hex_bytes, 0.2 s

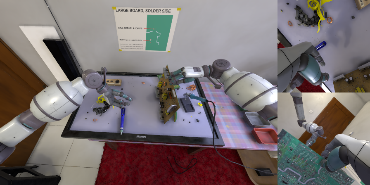R 209 492 466, -64 76 9, -76 -64 -6, 0, tips 22 52 152, 31 69 154, 6 70 154. L -66 569 376, 92 40 -6, 40 -91 9, 14, tips 22 -34 153, 23 -82 155, 9 -54 93. Base. Head 0 52. Camera 1315, 0 78 62, 100 0 0

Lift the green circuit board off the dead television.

8067237916E37EC819FFF80080080080080080080080080081E9289E081081981FE1E800800800800800800800800800800800800800800
